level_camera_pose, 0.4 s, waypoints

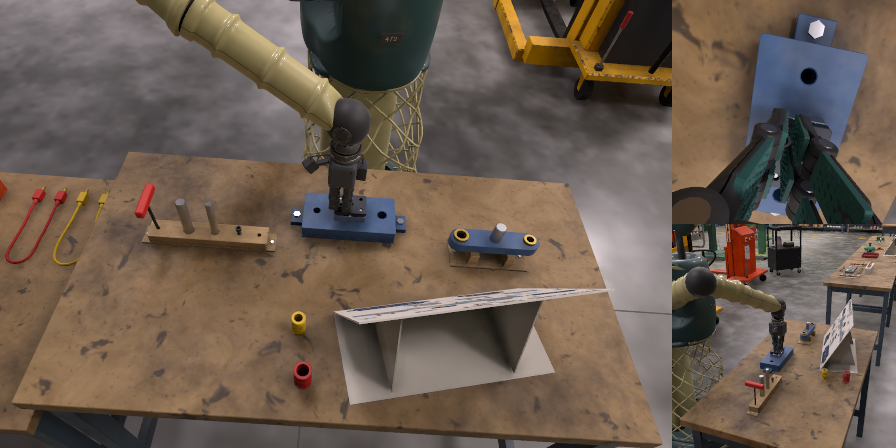R 56 790 676, 1 100 0, 15 -1 99, 6. Camera 1744, 4 79 61, 100 -6 0
R514697419501600500515499599006

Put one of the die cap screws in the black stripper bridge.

R517697419499600500520500598019
